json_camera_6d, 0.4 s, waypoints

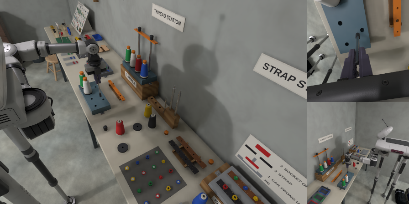R -340 -127 1055, -7 74 67, 84 -31 44, 7. Base. Camera 830, 8 -74 -67
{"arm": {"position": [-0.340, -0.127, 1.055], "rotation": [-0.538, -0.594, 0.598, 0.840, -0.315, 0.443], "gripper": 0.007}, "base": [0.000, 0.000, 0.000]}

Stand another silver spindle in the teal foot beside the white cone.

{"arm": {"position": [-0.403, -0.124, 1.064], "rotation": [-0.538, -0.594, 0.598, 0.840, -0.313, 0.443], "gripper": 0.000}, "base": [0.000, 0.000, 0.000]}
